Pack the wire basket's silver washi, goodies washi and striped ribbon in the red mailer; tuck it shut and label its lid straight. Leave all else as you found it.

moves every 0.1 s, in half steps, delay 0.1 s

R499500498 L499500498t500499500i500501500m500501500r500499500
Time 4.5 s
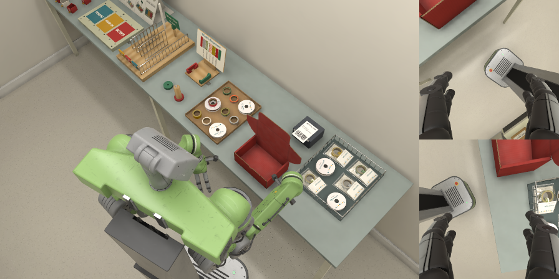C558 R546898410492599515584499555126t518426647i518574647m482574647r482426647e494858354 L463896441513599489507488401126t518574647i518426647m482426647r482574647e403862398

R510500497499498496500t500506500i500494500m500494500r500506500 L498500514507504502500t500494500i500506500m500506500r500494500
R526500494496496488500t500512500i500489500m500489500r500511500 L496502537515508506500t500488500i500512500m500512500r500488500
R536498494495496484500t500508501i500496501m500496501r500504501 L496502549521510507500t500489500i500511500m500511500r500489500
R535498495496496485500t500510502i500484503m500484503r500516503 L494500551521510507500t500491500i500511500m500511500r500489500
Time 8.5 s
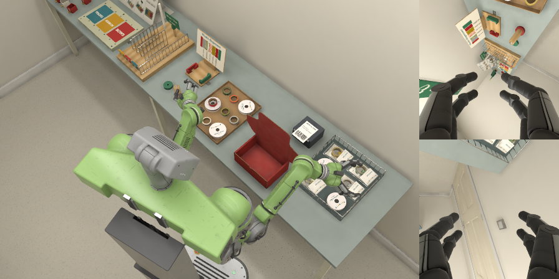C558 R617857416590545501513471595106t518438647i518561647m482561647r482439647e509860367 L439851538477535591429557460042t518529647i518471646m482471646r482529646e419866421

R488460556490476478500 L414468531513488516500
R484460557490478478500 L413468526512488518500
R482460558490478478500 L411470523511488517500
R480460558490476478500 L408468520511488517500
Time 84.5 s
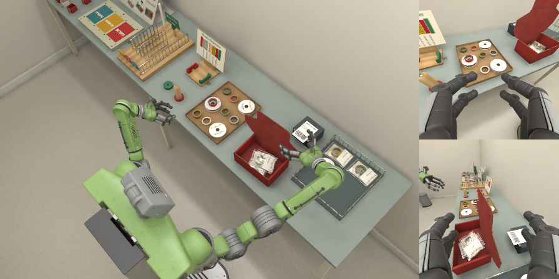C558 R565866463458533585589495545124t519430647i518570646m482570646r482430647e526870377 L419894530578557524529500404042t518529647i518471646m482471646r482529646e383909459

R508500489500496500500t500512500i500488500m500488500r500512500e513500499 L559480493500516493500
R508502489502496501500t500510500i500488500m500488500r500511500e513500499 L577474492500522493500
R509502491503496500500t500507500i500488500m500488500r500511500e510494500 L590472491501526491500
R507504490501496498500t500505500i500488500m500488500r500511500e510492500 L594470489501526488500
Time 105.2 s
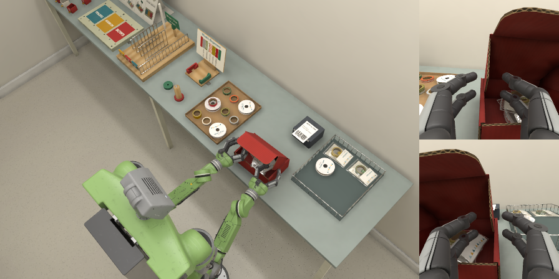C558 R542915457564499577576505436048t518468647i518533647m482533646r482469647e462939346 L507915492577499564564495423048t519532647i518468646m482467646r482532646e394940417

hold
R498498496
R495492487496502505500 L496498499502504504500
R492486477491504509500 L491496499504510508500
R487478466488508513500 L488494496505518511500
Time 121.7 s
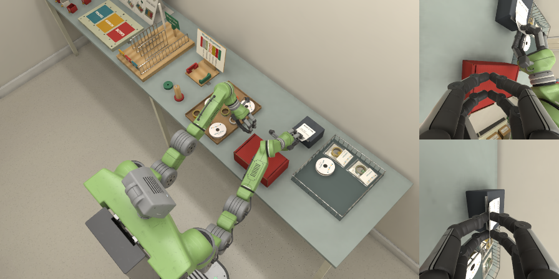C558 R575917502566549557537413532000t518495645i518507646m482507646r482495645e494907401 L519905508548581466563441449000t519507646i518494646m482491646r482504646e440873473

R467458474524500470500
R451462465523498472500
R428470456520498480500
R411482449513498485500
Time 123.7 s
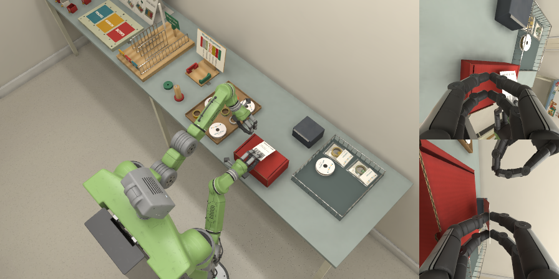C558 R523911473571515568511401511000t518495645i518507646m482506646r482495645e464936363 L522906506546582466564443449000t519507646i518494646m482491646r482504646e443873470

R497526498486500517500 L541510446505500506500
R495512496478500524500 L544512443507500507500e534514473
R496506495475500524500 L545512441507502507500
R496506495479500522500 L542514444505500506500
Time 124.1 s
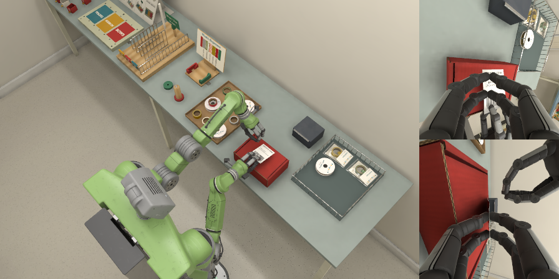C558 R522916473568533565524406523000t518495645i518507646m482506646r482495645e465932367 L531909494542586470566448446000t519507646i518494646m482491646r482504646e449876464

R496504495483500517500 L531522453505500506500
R497500498488500513500e511496533 L518530464e511504488
R498500499493500507500 L506532477502500501500
R498498499498500503500 L497530488i500503499
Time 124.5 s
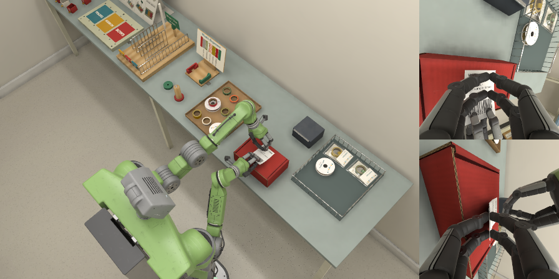C558 R522918472564547561534412533000t518495645i518507646m482506646r482495645e467930371 L537913486539588472568452444000t519507646i518494646m482491646r482504646e452877459

L493526493
L494526495
Rt500508497 L495520496
L496516495i500503498
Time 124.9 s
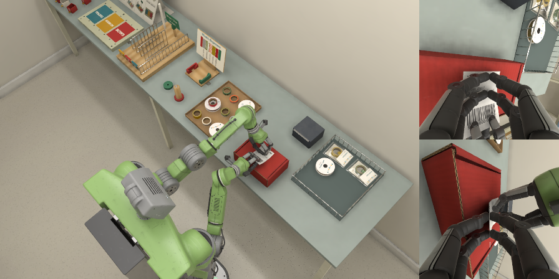C558 R522918472563549560535413534000t518495645i518507646m482506646r482495645e467930372 L537920484539588472568452444000t519507646i518494646m482493645r482505646e451881458

L503514490
L509512487
L512512487
Lm500499501r500495498
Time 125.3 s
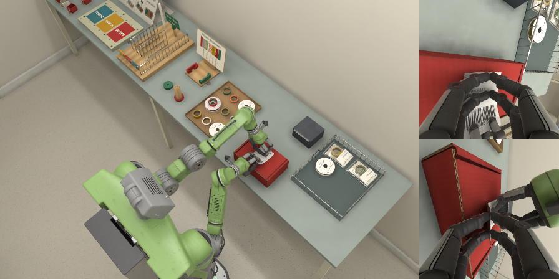C558 R522918472563549560535413534000t518495646i518507646m482506646r482495645e467930372 L537920483539588472568453444000t519507646i518494645m482495644r482506646e452881457

L491512506
L480512518t500498499
L481514516i500501500
L491516506r500494497
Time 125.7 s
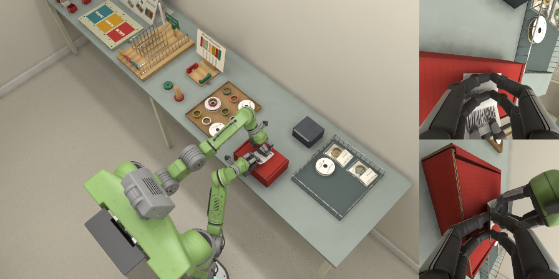C558 R522918472563549560535413533000t518495646i518507646m482506646r482495645e467930372 L536921485539588472568452444000t519508646i518496645m482496643r482508647e450882458

L498518496i500499500r500494497
L503518492t500497498m500495502r500494497
L504518491
hold
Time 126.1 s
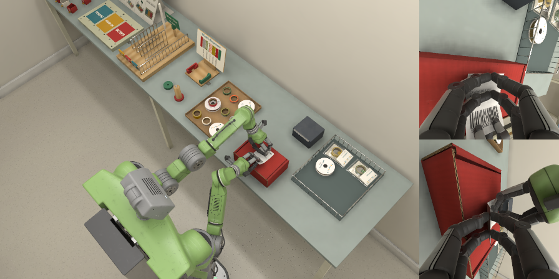C558 R522918472563549560535413534000t518495646i518507646m482506646r482495645e467930372 L536921485539588473568452444000t519508646i518496644m482497642r482508647e450882458

Rt500508496m500485492r500511495 Li500499501r500495498
Lt500498499
Rt500506497i500487494m500488494r500509496
Rt500502499i500496498m500496498r500503499
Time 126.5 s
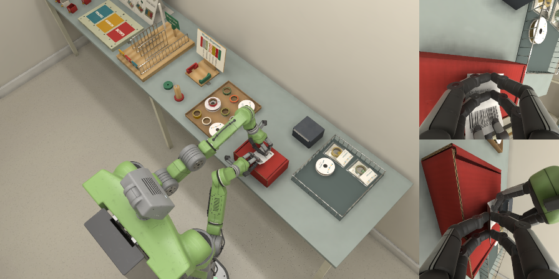C558 R522918472563549560535413534000t518495646i518507646m482506646r482495645e467930372 L536921485539588473568453444000t519508645i518496644m482496642r482508647e451882458

Rt500499500i500501500m500501500r500499500
Rt500499500i500502500m500501500r500499500 Li500498501
Rt500498500i500502500m500502500r500498500 Lr500496498
Rt500498500i500503500m500503500r500498500 Lt500498499m500496502
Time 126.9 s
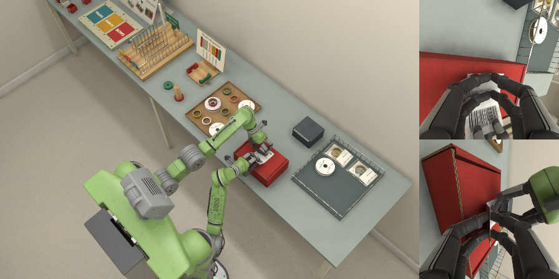C558 R522918472563549560535413533000t518493646i518508646m482507646r482493646e467930372 L536921485539588473568453444000t519509645i518496643m482496642r482508647e451882458

Rt500494499i500506500m500506500r500495499
Rt500491499i500507500m500508500r500490500
Rt500491499i500506500r500489500
Rt500493500m500504501r500489501
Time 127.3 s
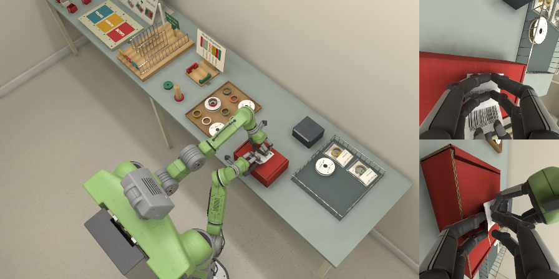C558 R522917472563548561535412533013t518485646i518514646m482514646r482488645e467930372 L536921485539588473568453444000t519509645i518496643m482496642r482508646e451882458

Rr500489502
R498506496500494500500t500497501i500499500m500499500r500494501 L507518500
R496506495500488500500t500504499i500492497m500493497r500504498 L513518507m500495502
R497506493500480500500t500510497i500486495m500487495r500511496 L516518512m500495503
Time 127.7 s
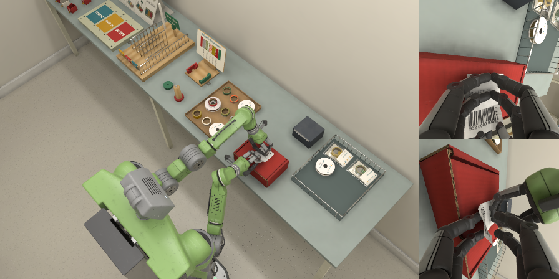C558 R522917472561548563534412534020t518480646i518516646m482516646r482486645e467931371 L537921485539588473568452444000t519509645i518497643m482496642r482508646e452881459

R497504490500476500500t500511496i500486494m500486494r500513495 L513516512t500498499
R494500488500480500500t500498502i500508503m500507503r500492503 L507516507
R491496486500484500500i500513505m500512505r500489504 L503516502t500498499
R487496483i500513504m500512504r500488503 Li500496502
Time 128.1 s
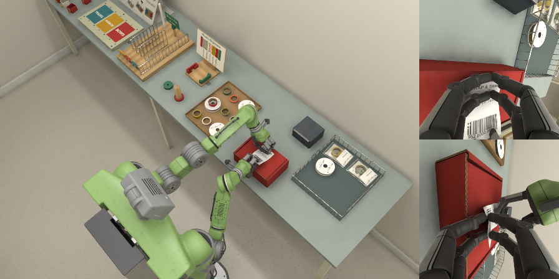C558 R521918471552548570529413539002t518488644i518506643m482507643r482491645e468932367 L540921487539588472568452444000t519510645i518497643m482496642r482508646e454879460

R483498483i500505501m500504501r500491501
R476500478i500501500r500492500
R473500473r500492499 Lt500498499
R474498471 Lr500496498
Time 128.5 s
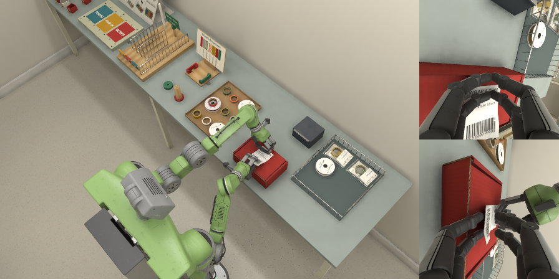C558 R517917468549548573527412539018t518483647i518518647m482518647r482484648e466932363 L540921488539588473568452444000t519510645i518496643m482497641r482508646e454879460

R477498474 Lt500497499i500501500m500496502r500493497
R481500479r500494499 Lt500492497i500509496m500501500r500487494
R486502485r500495499 Lt500490496i500513494m500503498r500483492
R493502493 Lt500494498i500508497m500500499r500488495
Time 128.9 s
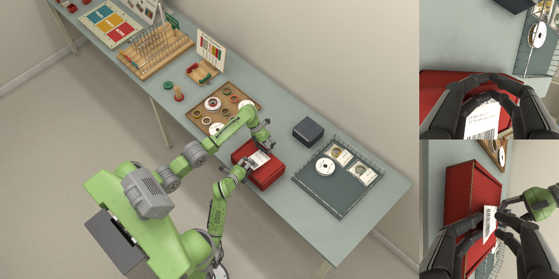C558 R513916463549548572527412540018t518483647i518518647m482517647r482479647e465933359 L540922487539588472568452444000t519507644i518495644m482498641r482509646e454878460

Rr500500499 Lt500500501i500500501m500492503r500496498
Rr500502500 Lr500496499
Rr500503500
Lt500499499
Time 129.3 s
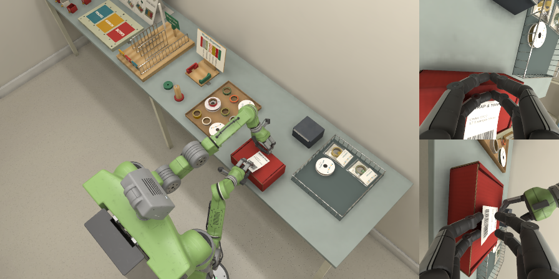C558 R512916463549548572528413540018t518483647i518518647m482517647r482479646e465933359 L540922487539588472568452444000t519508646i518493646m482497641r482509646e454878460

Rr500503500 Lt500495497i500507496m500498501r500491496
Rr500503501 Lt500491495i500513493m500503498r500485492
R499500502 Lt500494497i500509496m500499500r500489495
Rr500502500 Lt499500500i500500501m500492504r500497499
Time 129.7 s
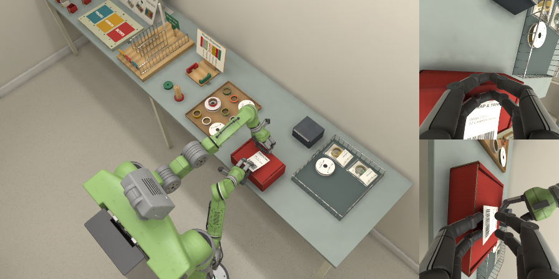C558 R512916463550548572528413540018t518483647i518518647m482517647r482482647e465933359 L540922487539588472568452444000t519506644i518495644m482498640r482508645e454878460

Rr500502500 Lt500501500
R500500500 Lm500492504
Rr500501500 Li500501499
Lt500494498i500507496m500497501r500491496
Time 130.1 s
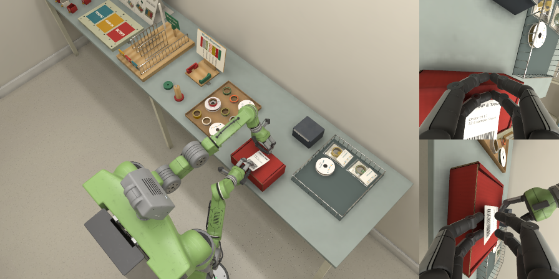C558 R512916463550548572528413540018t518483647i518518647m482517647r482484647e465933359 L540922487539588472568453444000t519508645i518494646m482497641r482509646e454878460

Lt500490495i500513493m500502498r500486493
Lt500492496i500510494m500500499r500488494
Lt500500501i500500501m500491504r500498499
Rr500500499 Lt500501501i500499501r500498500
hold
Rr500499500 Lt500498498i500503498m500492503r500496498
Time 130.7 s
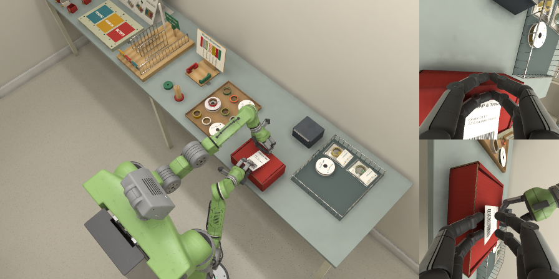C558 R512916463550548572528413540018t518483647i518518647m482517647r482484646e465933359 L540922487539588472568453444000t519508645i518493646m482497640r482509646e454878460

Rr500499500 Lt500494496i500509495m500498500r500490495
Rr500499500 Lt500491495i500513493m500502498r500486493
Rr500499500 Lt500499500i500502499m500492504r500496499
Lt500501501i500500501m500490505r500498500
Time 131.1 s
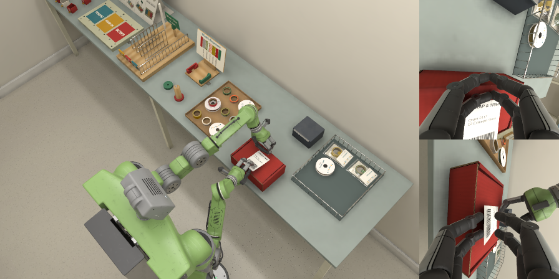C558 R512916463550548572528413540018t518483647i518518647m482517647r482483646e465933359 L540922487539588472568453444000t518507644i518495644m482498639r482509645e454878460

Li500499500
hold
Lt500497498i500504498m500494503r500495498
Lt500493496i500510495m500499500r500489495
Rr500500501 Lt500491496i500513494m500502499r500486493
Lt500499500i500502500m500492504r500496499
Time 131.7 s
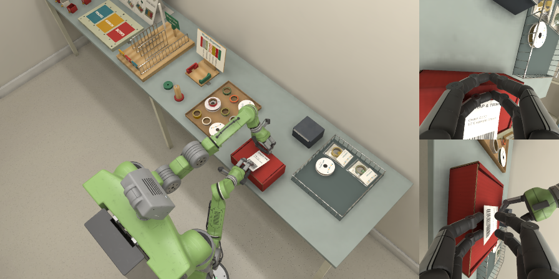C558 R512916463550548572528413540018t518483647i518518647m482517647r482483647e465933359 L540922487539588472568453444000t518506644i518495644m482498639r482509645e454878460

Lt500501501i500500501m500490505r500498500
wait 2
Lt500496498i500506497m500495502r500493497
Rr500500499 Lt500491496i500512494m500501499r500487494
Lt500491495i500512493m500502498r500486493
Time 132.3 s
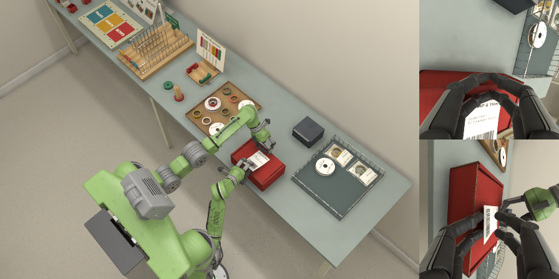C558 R512916463550548572528413540018t518483647i518518647m482517647r482483647e465933359 L540922487539588472568453444000t518507645i518494645m482498640r482509645e454878460

Rr500500499 Lt500498499i500503499m500493503r500495498
Lt500501500i500499500m500490505r500498500
hold
hold
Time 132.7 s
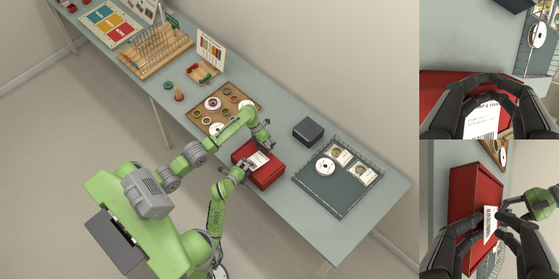C558 R512916463550548572528413540018t518483647i518518647m482517647r482483646e465933359 L540922487539588472568453444000t518507645i518493645m482497640r482509645e454878460

Rr500500501 Lt500499499i500502499m500492503r500497499
Lt500494498i500509497m500498501r500491496
Lt500491496i500513494m500502499r500486493
Rr500501500 Lt500493497i500510495m500499500r500488494
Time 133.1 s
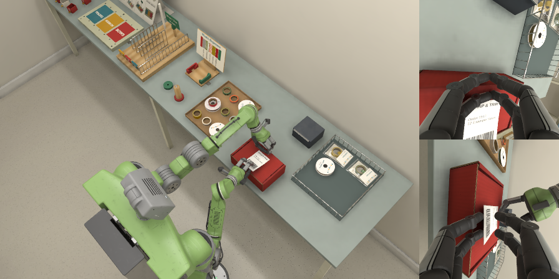C558 R512916463550548572528413540018t518483647i518518647m482517647r482483647e465933359 L540922487539588472568453444000t518506644i518495645m482498640r482509645e454878460

Lt500501500i500499500m500491504r500498499
Lr500498500
hold
Lt500499500i500502500
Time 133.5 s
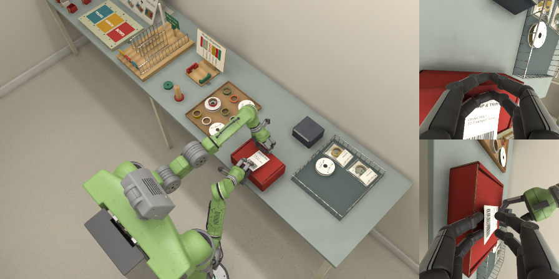C558 R512916463550548572528413540018t518483647i518518647m482517647r482483647e465933359 L540922487539588472568453444000t518508645i518493645m482498640r482509645e454878460

Lt500495497i500508496m500497501r500491496
Lt500491496i500513493m500502499r500486493
Lt500492496i500511494m500501499r500487493
Lt500500501i500500501m500491504r500497499
Rr500500499 Lt500501501i500499501m500490505r500498500
hold
Lt500498499i500502499m500492504r500496499
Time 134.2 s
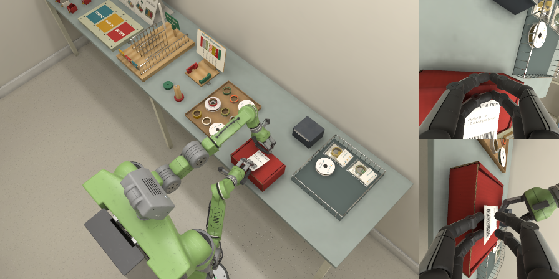C558 R512916463550548572528413540018t518483647i518518647m482517647r482484647e465933359 L540922487539588472568453444000t518507645i518493645m482498640r482509645e454878460

Lt500494497i500509496m500498501r500490496
Lt500491495i500513493m500502498r500486493
Lt500495498i500508496m500498501r500490496
Rr500499501 Lt500501501i500499501m500490505r500498500
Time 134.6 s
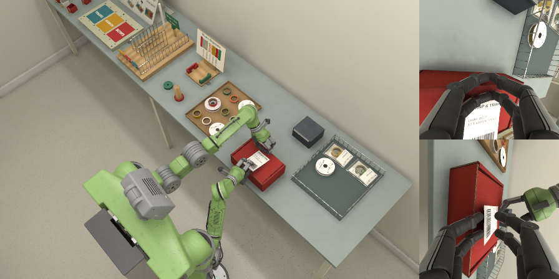C558 R512916463550548572528413540018t518483647i518518647m482517647r482483646e465933359 L540922487539588472568452444000t518506644i518495644m482498639r482509645e454878460

Lt500501500
hold
Li500501499m500492503r500497499
Lt500495498i500508496m500497501r500491496
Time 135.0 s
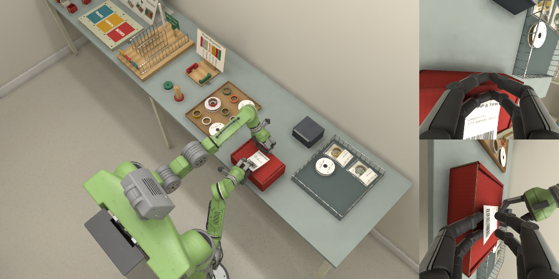C558 R512916463550548572528413540018t518483647i518518647m482517647r482482647e465933359 L540922487539588472568453444000t518508644i518494645m482497640r482509646e454878460

Rr500501500 Lt500491496i500513493m500502499r500486493
Lt500492496i500511494m500501499r500487493
Lt500501500i500500501m500491504r500497499
Li500499501r500498500
Lr500498500
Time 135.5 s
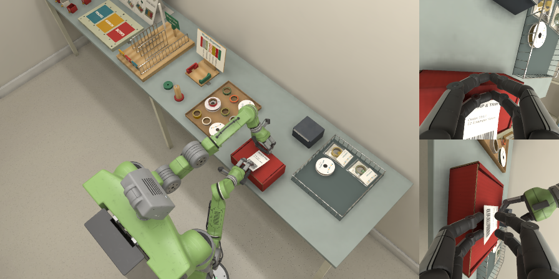C558 R512916463550548572528413540018t518483647i518518647m482517647r482483647e465933359 L540922487539588472568452444000t518508644i518494645m482498640r482509645e454878460

Lt500499500i500501499
Lt500495498i500507496m500497502r500491497
Lt500491496i500512493m500502499r500486493
Lt500492496i500510494m500501499r500488494
Rr500500499 Lt500500501i500500501m500491504r500497499
Lt500501501i500499501m500490505r500498500
Lt500501500
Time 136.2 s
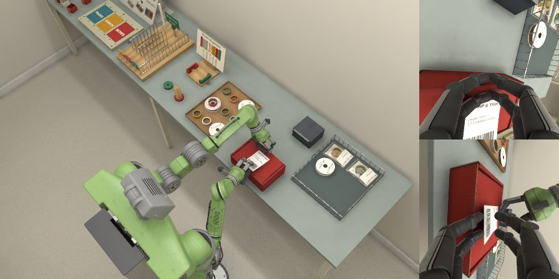C558 R512916463550548572528413540018t518483647i518518647m482517647r482483646e465933359 L540922487539588472568452444000t518507645i518494645m482498639r482509645e454878460

Lt500500499m500491504
Lt500495497i500507496m500497501r500491496
Lt500491495i500512493m500502498r500486493
Rr500500501 Lt500492497i500511495m500501500r500487494
Lt500500501i500500501m500491505r500497500
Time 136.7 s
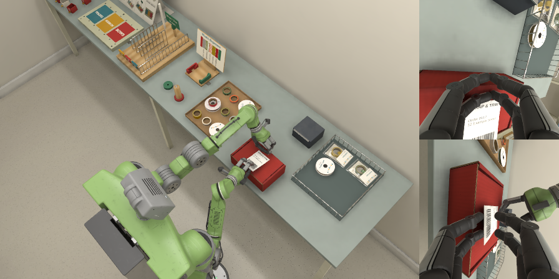C558 R512916463550548572528413540018t518483647i518518647m482517647r482483646e465933359 L540922487539588472568452444000t518506643i518495644m482498639r482508645e454878460

Lt500501501i500499501r500498500
Lt500501500
Lt500499499i500501499m500492503r500497499
Lt500495497i500508496m500498500r500491496
Lt500491495i500512493m500502498r500487493
Lt500494497i500509496m500499500r500490495
Lt500501501i500499501m500490505r500498500
Lm500490505
hold
Lt500499499i500502499m500493503r500496499
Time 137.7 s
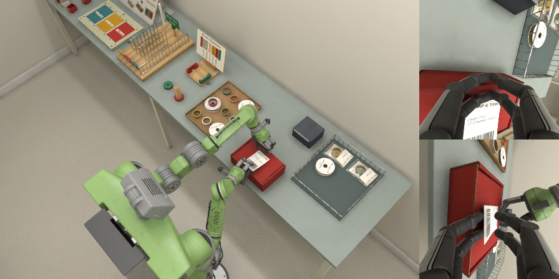C558 R512916463550548572528413540018t518483647i518518647m482517647r482483647e465933359 L540922487539588472568452444000t518507644i518494644m482498640r482509645e454878460

Lt500494497i500508496m500498501r500490496
Lt500491496i500512494m500502499r500487494
Rr500500499 Lt500494497i500509495m500499500r500489494
Lt500501501i500499501m500491505r500498500
hold
Lm500491504
hold
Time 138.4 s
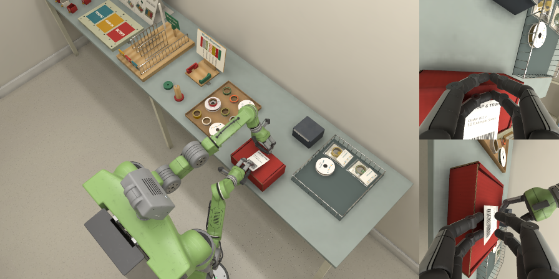C558 R512916463550548572528413540018t518483647i518518647m482517647r482483646e465933359 L540922487539588472568452444000t518508645i518493645m482497640r482509646e454878460

Lt500495498i500507497m500497501r500492497
Rr500499501 Lt500491495i500513493m500502498r500486493
Lt500493496i500511494m500501499r500487494
Lt500501500i500501500m500491504r500497499
